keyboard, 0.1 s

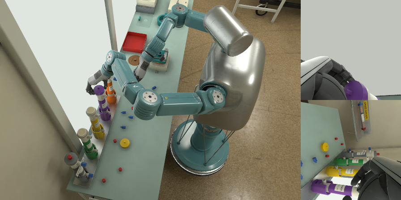R -72 995 793, -61 79 9, -16 -1 -99, 14, tips 18 27 107, 17 67 107, 6 44 74. L -233 973 705, 0 100 0, 93 0 37, 45, tips 16 -15 124, 21 -75 126, 3 -75 125. Base. Camera 1254, 2 83 55, 100 -3 0

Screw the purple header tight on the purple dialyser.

L> d1 e11 x15
